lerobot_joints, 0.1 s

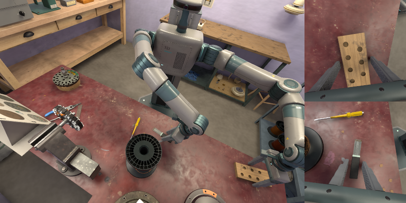R joints 104 -13 -121 64 -61 91 0, 587 70 22, -16 -37 -91, -92 39 0, 42. L joints 101 56 -112 69 -80 80 -80, 669 549 22, 0 0 -100, -100 2 0, 96. Torso joints 544. Base. Camera 994 -16 747, -66 -5 -75, -22 97 13
{"right_j1.pos": 103.5, "right_j2.pos": -13.0, "right_j3.pos": -121.1, "right_j4.pos": 63.7, "right_j5.pos": -61.1, "right_j6.pos": 90.8, "right_j7.pos": 0.2, "right_grip.pos": 33, "left_j1.pos": 100.6, "left_j2.pos": 56.2, "left_j3.pos": -111.6, "left_j4.pos": 69.1, "left_j5.pos": -80.0, "left_j6.pos": 80.2, "left_j7.pos": -79.9, "left_grip.pos": 75, "t1.pos": 543.9, "forward.pos": 0.0, "left.pos": 0.0, "turn_left.pos": 0.0}

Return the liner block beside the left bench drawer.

{"right_j1.pos": 106.5, "right_j2.pos": -12.5, "right_j3.pos": -119.5, "right_j4.pos": 63.9, "right_j5.pos": -59.5, "right_j6.pos": 93.3, "right_j7.pos": -0.3, "right_grip.pos": 33, "left_j1.pos": 105.4, "left_j2.pos": 56.1, "left_j3.pos": -112.4, "left_j4.pos": 69.2, "left_j5.pos": -78.8, "left_j6.pos": 84.0, "left_j7.pos": -80.0, "left_grip.pos": 75, "t1.pos": 543.7, "forward.pos": 0.1, "left.pos": 0.2, "turn_left.pos": 0.0}
